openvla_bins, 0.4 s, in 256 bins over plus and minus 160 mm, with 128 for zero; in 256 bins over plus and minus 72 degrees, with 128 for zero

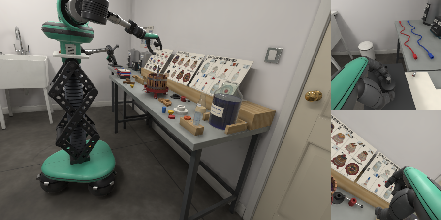R -56 -394 1135, 35 75 55, 80 -55 24, 32, tips 15 14 124, 15 79 125, 6 44 74, -10 40 66, -22 39 59. L -562 -525 1925, 29 67 68, 71 33 -62, 26, tips 16 -27 124, 23 -68 125, 5 -68 124, -10 -43 56, -22 -42 51. Base. Camera 1184, 10 -93 -35

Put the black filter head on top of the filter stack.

128 128 128 128 128 128 86 128 128 128 128 128 128 128 128 128 128 128 128 128 128 128 148 129 141 130 132 130 29 128 128 128 128 128 128 128 128 128 128 128 128 128 128 128 128 128 128
